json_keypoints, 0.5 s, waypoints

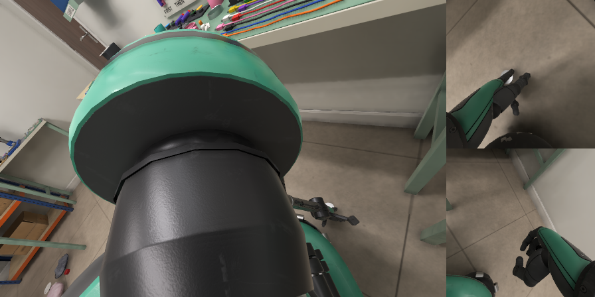R 348 -201 451, -33 1 -94, 88 -35 -31, 5, tips 18 32 106, 18 61 108, 7 44 74, -10 40 66, -21 39 60. L 237 232 43, -36 -42 -83, -52 -64 56, 0, tips 69 -88 86, 34 -146 93, 5 -38 105, -23 -148 94, -49 -124 82. Base. Head 80 49. Camera 224 77 980, -28 65 -71, 84 -18 -50
{"right": {"points": [387.7, -201.7, 564.7, 337.0, -196.6, 455.3, 359.2, -205.5, 447.5], "thumb": [17.6, 32.4, 106.1], "index": [17.9, 61.5, 107.5], "middle": [6.5, 43.7, 73.9], "ring": [-10.1, 40.2, 66.1], "little": [-21.3, 38.8, 59.6]}, "left": {"points": [280.9, 282.7, 142.2, 232.0, 225.4, 48.3, 242.4, 238.3, 37.1], "thumb": [68.9, -87.9, 86.4], "index": [34.5, -146.2, 93.0], "middle": [4.9, -37.9, 104.8], "ring": [-23.2, -147.8, 93.6], "little": [-49.1, -123.7, 82.2]}, "base": [0.0, 0.0, 0.000], "head": [1.389, 0.850]}

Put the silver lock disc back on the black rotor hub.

{"right": {"points": [387.7, -201.7, 564.7, 336.9, -196.6, 455.3, 359.4, -205.5, 447.5], "thumb": [17.6, 32.5, 106.1], "index": [17.7, 61.2, 107.4], "middle": [6.5, 43.7, 74.0], "ring": [-10.1, 40.2, 65.4], "little": [-21.1, 39.5, 58.9]}, "left": {"points": [279.0, 280.5, 141.7, 230.0, 223.2, 47.8, 240.5, 236.0, 36.6], "thumb": [69.2, -87.9, 86.1], "index": [34.7, -146.2, 92.8], "middle": [4.9, -38.0, 104.7], "ring": [-23.4, -148.1, 93.5], "little": [-49.2, -124.1, 82.2]}, "base": [-0.1, 0.0, 0.000], "head": [1.387, 0.850]}
